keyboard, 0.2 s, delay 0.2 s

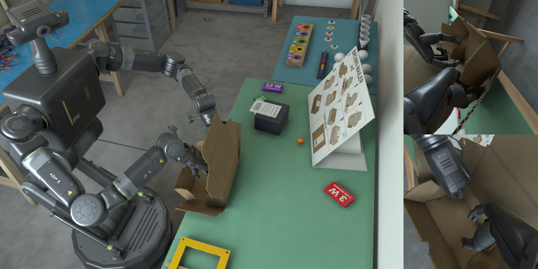R -67 964 766, 0 100 0, 98 0 21, 50, tips 15 14 124, 23 79 126, 7 79 125, -10 40 66, -21 39 60. L 14 991 875, 61 77 -19, 29 1 96, 0, tips 15 -39 124, 23 -52 124, 7 -51 124, -10 -43 56, -22 -42 51. Base. Camera 1825, -6 70 71, 100 9 0

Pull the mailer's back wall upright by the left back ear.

R> a12 r13 s5 k2 q7 l2 x2
